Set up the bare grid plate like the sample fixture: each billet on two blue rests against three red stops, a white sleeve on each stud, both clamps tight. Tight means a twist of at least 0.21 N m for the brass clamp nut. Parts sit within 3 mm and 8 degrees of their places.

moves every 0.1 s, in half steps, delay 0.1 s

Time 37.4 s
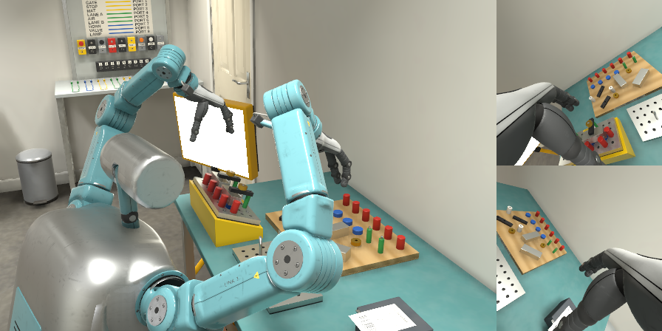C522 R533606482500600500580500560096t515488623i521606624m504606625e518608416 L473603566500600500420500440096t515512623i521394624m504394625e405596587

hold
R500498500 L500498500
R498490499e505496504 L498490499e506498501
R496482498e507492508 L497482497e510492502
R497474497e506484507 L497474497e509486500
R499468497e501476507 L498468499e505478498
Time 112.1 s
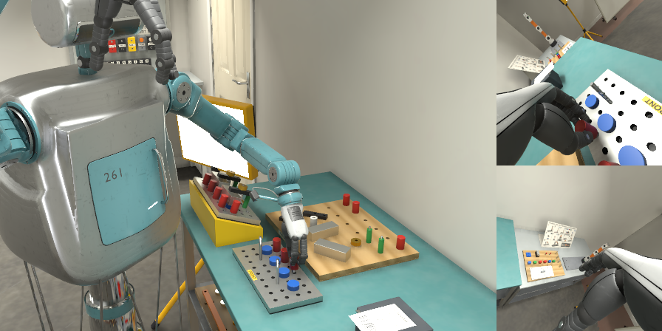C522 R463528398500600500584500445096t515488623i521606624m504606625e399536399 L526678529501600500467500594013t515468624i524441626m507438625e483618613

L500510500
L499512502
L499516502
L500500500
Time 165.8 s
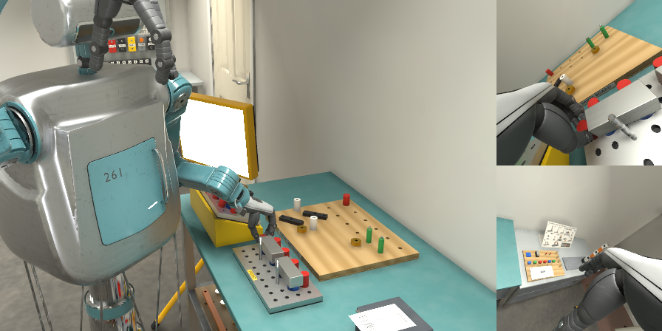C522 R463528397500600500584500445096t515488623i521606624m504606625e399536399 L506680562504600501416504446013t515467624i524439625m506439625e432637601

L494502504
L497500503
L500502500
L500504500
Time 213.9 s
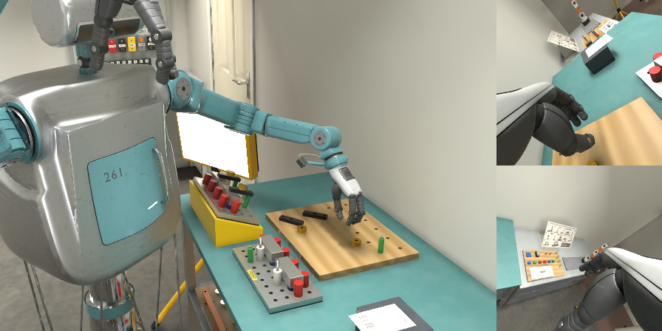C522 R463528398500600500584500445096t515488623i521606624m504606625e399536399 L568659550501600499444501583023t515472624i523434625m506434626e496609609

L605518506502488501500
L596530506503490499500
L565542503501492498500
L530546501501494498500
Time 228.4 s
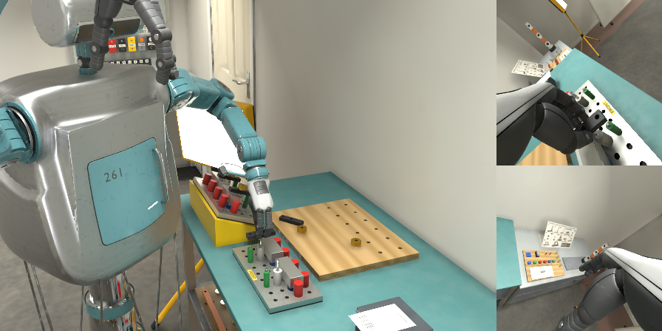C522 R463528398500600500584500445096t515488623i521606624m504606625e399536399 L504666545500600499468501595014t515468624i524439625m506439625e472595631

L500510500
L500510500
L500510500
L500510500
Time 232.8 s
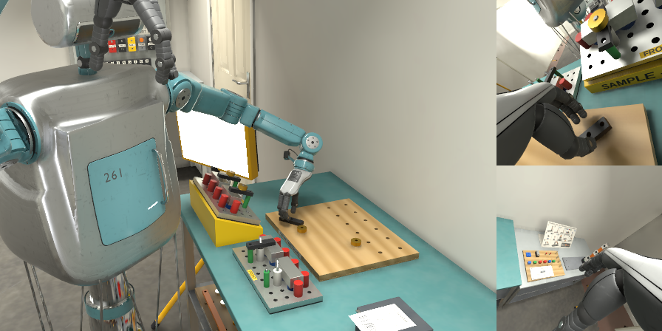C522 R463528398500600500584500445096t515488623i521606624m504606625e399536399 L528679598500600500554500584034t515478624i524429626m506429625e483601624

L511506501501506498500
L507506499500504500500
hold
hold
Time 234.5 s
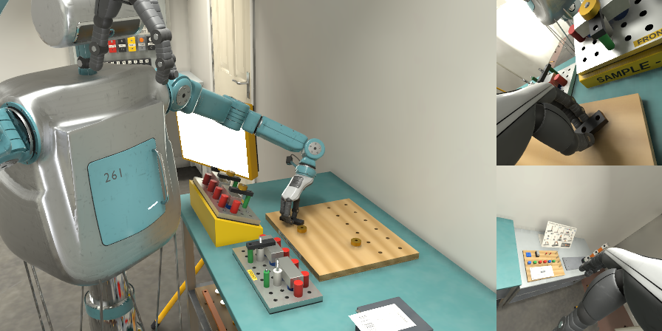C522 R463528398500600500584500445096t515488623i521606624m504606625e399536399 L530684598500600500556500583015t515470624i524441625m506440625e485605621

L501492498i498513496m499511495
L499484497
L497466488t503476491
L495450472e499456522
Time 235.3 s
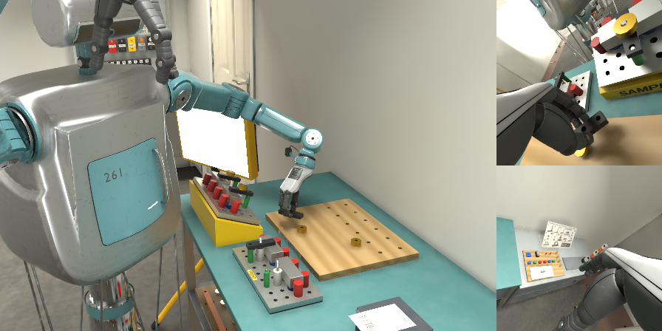C522 R463528398500600500584500445096t515488623i521606624m504606625e399536399 L527671583500600501556499583014t515470624i524441626m506440625e485596625

L480478403498484499500
L483480411497470501500e500500500
L485482416497464501500e499496502
L486482419498462499500
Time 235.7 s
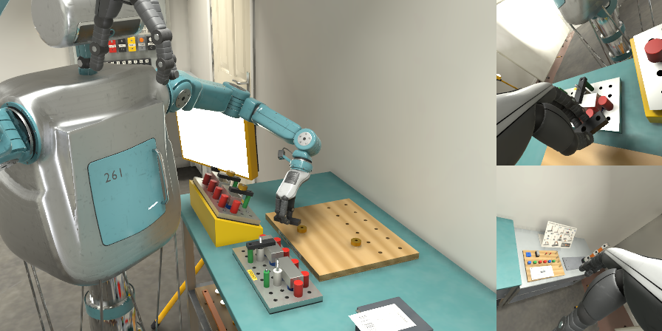C522 R463528398500600500584500445096t515488623i521606624m504606625e399536399 L523667563500600501543499590014t515470624i524441626m506440625e485595625

L485484418498460499500
L485482416498460499500
L485482416498460499500
L485482418498460499500
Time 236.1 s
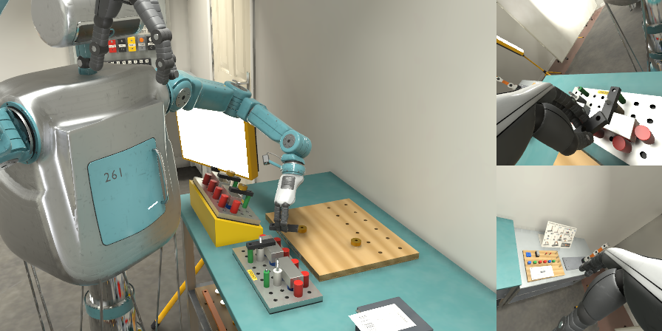C522 R463528398500600500584500445096t515488623i521606624m504606625e399536399 L519663545500600501516499599014t515470624i524441626m506440625e487597623

L485484418498460499500
L485486416498462499500
L485494416497462501500
L487504422497462501500
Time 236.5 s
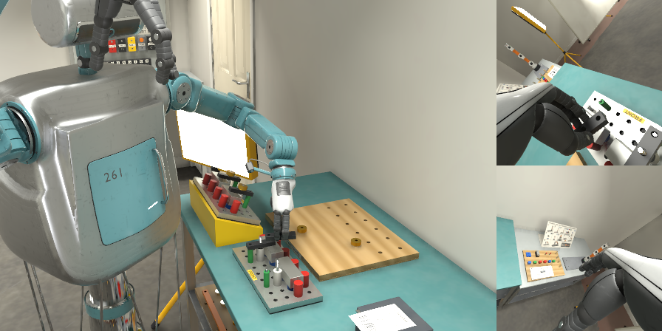C522 R463528398500600500584500445096t515488623i521606624m504606625e399536399 L516660527500600501487499599014t515470624i524441626m506440625e488610615

L490520445498470499500
L494532471500480500500
L496524489500490500500t504476491i497514494
hold
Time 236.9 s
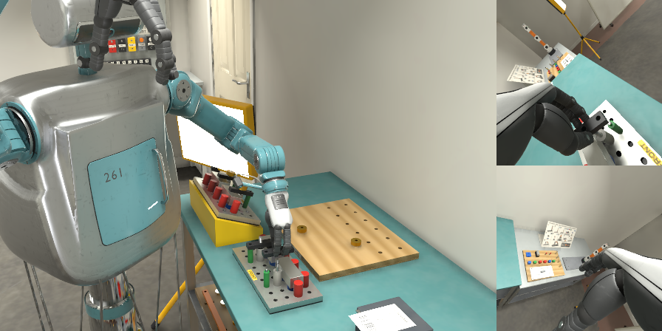C522 R463528397500600500584500445096t515488623i521606624m504606625e399536399 L514665517500600500468499595014t515470624i524441626m506440625e485621608

hold
hold
L502500501497498501500
L502502501495496502500
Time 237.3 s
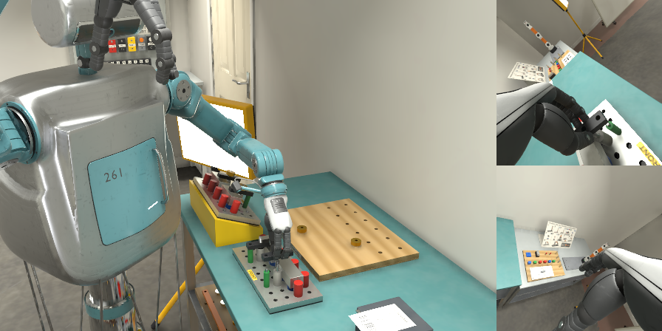C522 R463528398500600500584500445096t515488623i521606624m504606625e399536399 L514665517500600500467500594014t516470624i524441625m506440625e485621608

L503506499494494504500
L501508498
L498510499
L500510500
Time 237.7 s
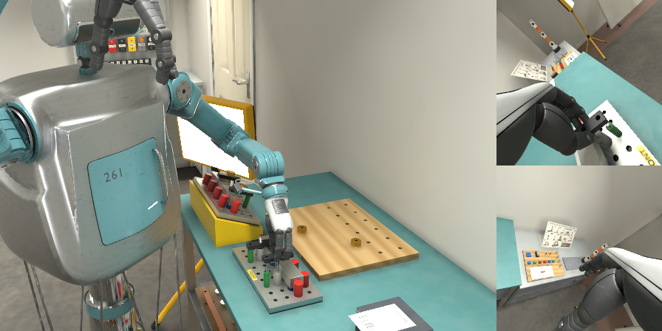C522 R463528398500600500584500445096t515488623i521606624m504606625e399536399 L514667516498600497464502593014t516470624i524441625m506440625e483622609

L500510500
L500510500
L500510500
L500510500
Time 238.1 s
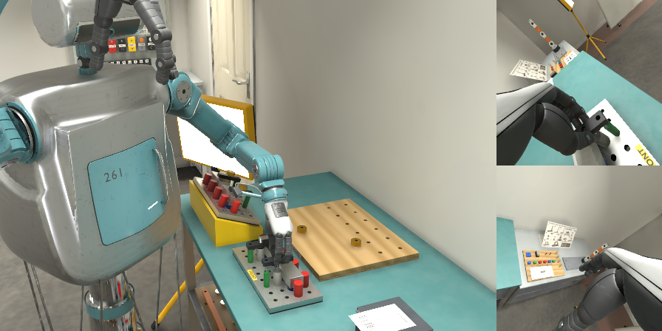C522 R463528398500600500584500445096t515488623i521606624m504606625e399536399 L514669516498600497464502593014t516470624i524441625m506440625e483622608

L500510500
L498510499
L498510499
L500510500
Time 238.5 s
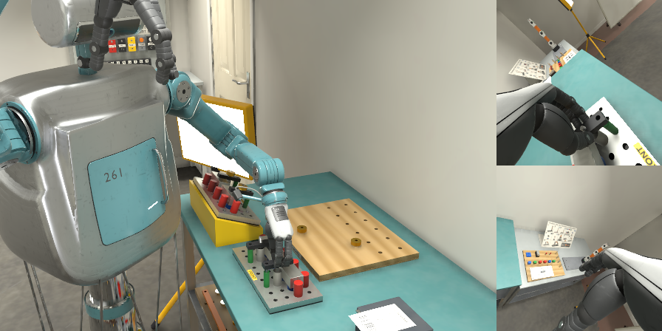C522 R463528398500600500584500445096t515488623i521606624m504606625e399536399 L514671516498600497464502593014t516470624i524441625m506440625e482623608

L500510500
L500510500
L500508500
hold
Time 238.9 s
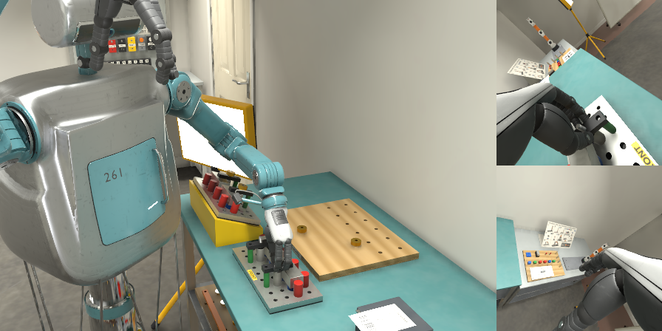C522 R463528398500600500584500445096t515488623i521606624m504606625e399536399 L514674516498600497464502593014t516470624i524441625m506440625e481624608

hold
Lt502487497i499507498m500505498
L500500500t500501500i500501500m500501500
Li500499500m500499500
Lt500501500i500498500m500498500
L500500500t500501500i500498500m500498500
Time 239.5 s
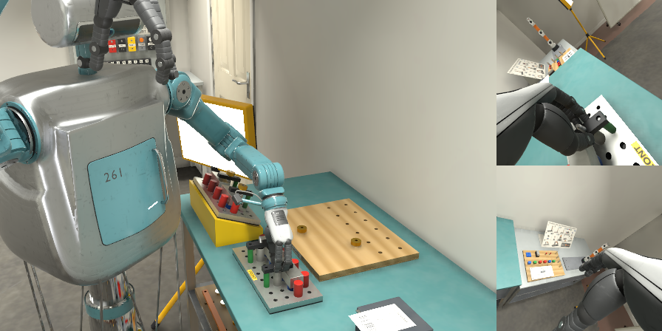C522 R463528398500600500584500445096t515488623i521606624m504606625e399536399 L514674516498600497464502593017t515472624i524440626m507439625e481624608

L500498500t500502500i500497500m500497500
L500494500t500508500i500490500m500491500
L502488501t500509500i500489500m500490500
L501470503t500505500m500492500
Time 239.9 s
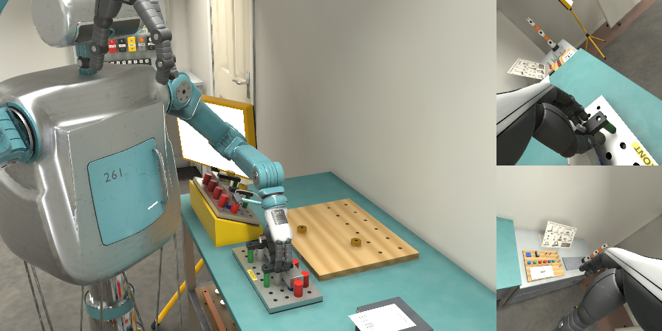C522 R463528398500600500584500445096t515488623i521606624m504606625e399536399 L514672516498600497464502593032t515478624i524431626m507431625e482623608

L502454510
L512456536e507462534
L524468568501498498500
L530484588501496498500
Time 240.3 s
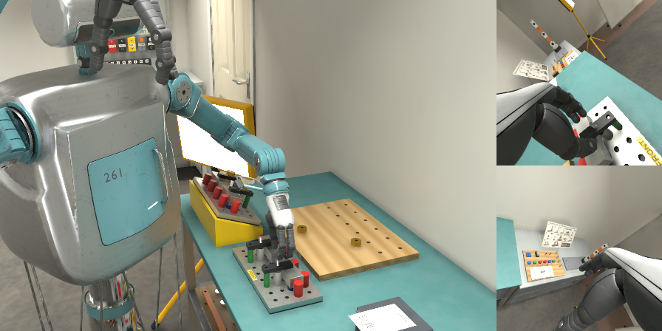C522 R463528397500600500584500445096t515488623i521606624m504606625e399536399 L517664524499600497463503593037t515480624i524427626m507427625e483614616

L532500598502496501500
L535510602e492402556
L536512600503498499500e486422540
L535514597e472454531
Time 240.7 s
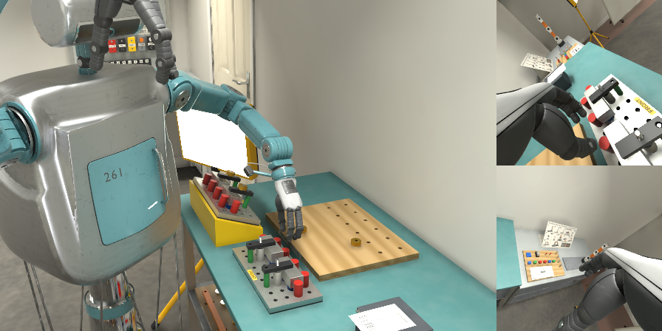C522 R463528398500600500584500445096t515488623i521606624m504606625e399536399 L524665546499600497462502592037t515480624i524427626m507427625e481594628

L534516599503496499500
L535518602503496499500
L535520602503496499500
L532526598
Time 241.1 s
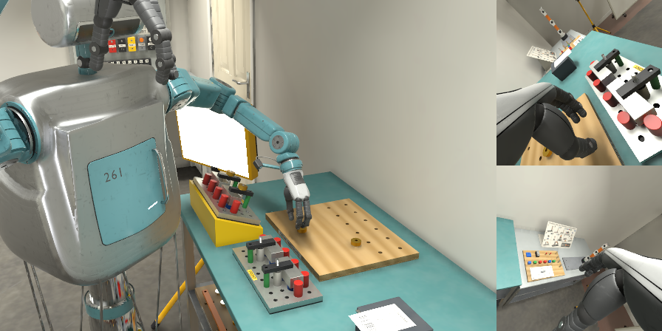C522 R463528398500600500584500445096t515488623i521606624m504606625e399536399 L532668568500600498459502591037t515480624i524427626m507427625e471595632

L530536588504498500500
L521546560
L510548531
L504530511
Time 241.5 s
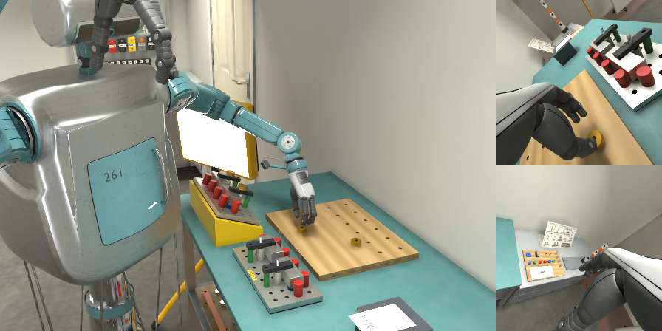C522 R463528398500600500584500445096t515488623i521606624m504606625e399536399 L536677582500600500458500591037t515480624i524427626m507427625e469600630

L501510503
hold
hold
L502512501t500497500i500504500m500503500e503500499
L501524503500498500500t500495500i500506500m500505500e504508495
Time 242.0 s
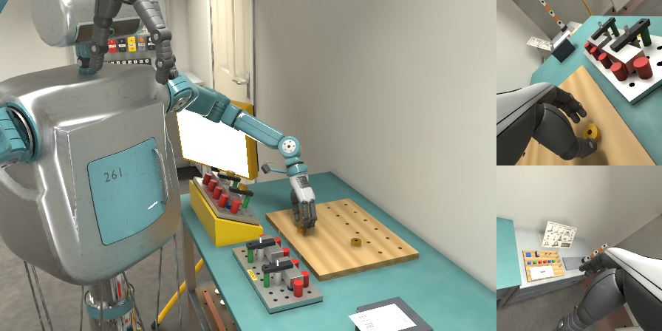C522 R463528398500600500584500445096t515488623i521606624m504606625e399536399 L536679582500600500458500591037t515480624i524427626m507427625e470601630

L501524503t500495500i500506500m500505500e502510495
L500516500t500496500i500506500m500505500
L500508500t500496500i500506500m500505500
Lt500496500i500506500m500505500
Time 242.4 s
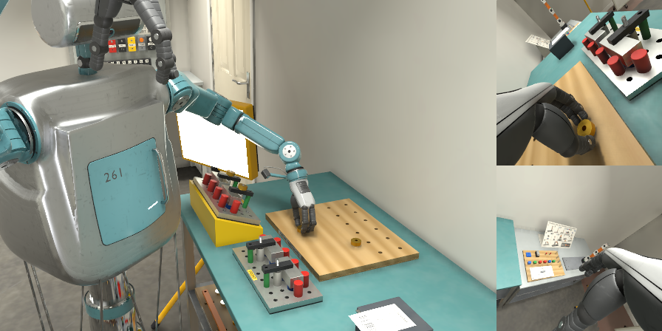C522 R463528398500600500584500445096t515488623i521606624m504606625e399536399 L537683582500600500457500590025t515475624i524434626m507433625e470603629

Lt500501500i500501499m500502500
Lt500493498i499504498m500503498
Lt501485496i499507497m499506497
Lt502479494i498510497m499508496
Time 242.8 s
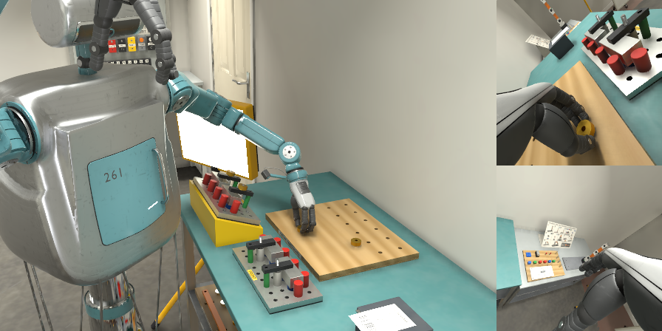C522 R463528398500600500584500445096t515488623i521606624m504606625e399536399 L537683582500600500457500590023t515474624i524437625m507435625e470603629

hold
L500498500m500509497
L500492500
L499482497
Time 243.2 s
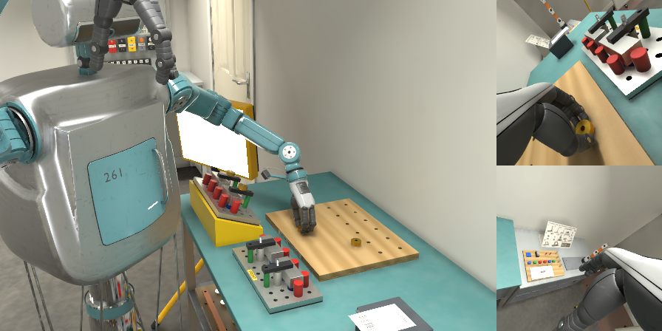C522 R463528398500600500584500445096t515488623i521606624m504606625e399536399 L537683583500600500457500590020t515472624i524437625m506436625e470603629

L494462493
L487442485
L468434464e472476518
L450436442500498500500e456504511
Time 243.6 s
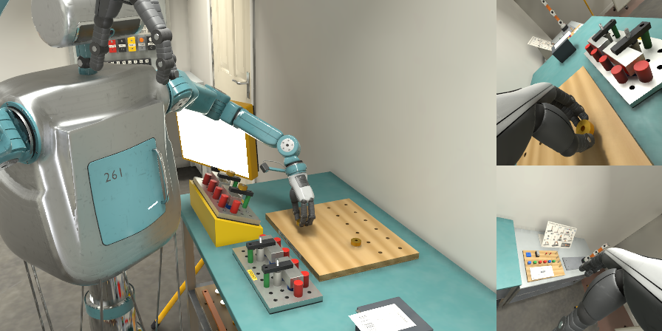C522 R463528398500600500584500445096t515488623i521606624m504606625e399536399 L534674580500600500457500591020t515472624i524437625m506436625e467597632

L438446428e447534500
L432458423500498500500e454540494
L431466420500498500500e472528494
L430472417
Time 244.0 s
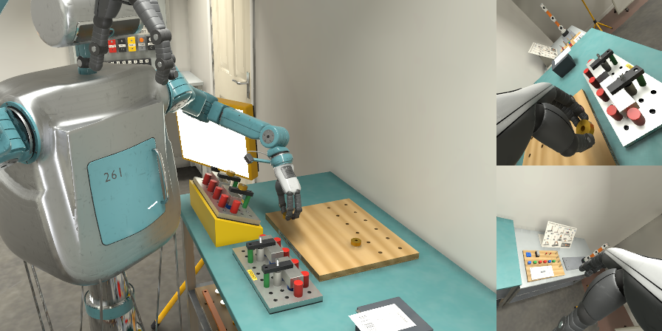C522 R462528398500600500584500445096t515488623i521606624m504606625e399536399 L521663564501600501456500590020t515472624i524437625m506436625e458604632

L430482417497498501500
L434494424
L454516446499498502500
L476532471
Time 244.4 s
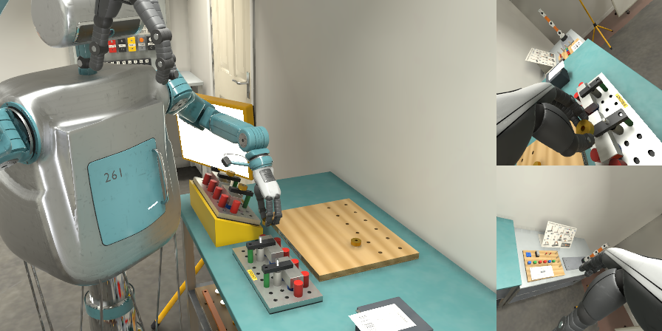C522 R462528397500600500584500445096t515488623i521606624m504606625e399536399 L506660547501600500455500589020t515472624i524437625m506436625e458610629

L490524489
hold
hold
hold
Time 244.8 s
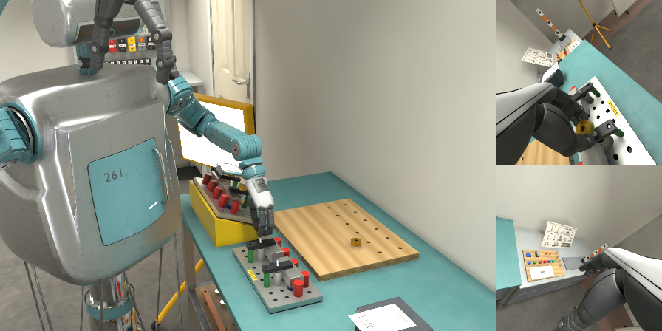C522 R463528398500600500584500445096t515488623i521606624m504606625e399536399 L504664545500600500454500589020t515472624i524437625m506436625e457612628

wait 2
L501502503
hold
L502500501
hold
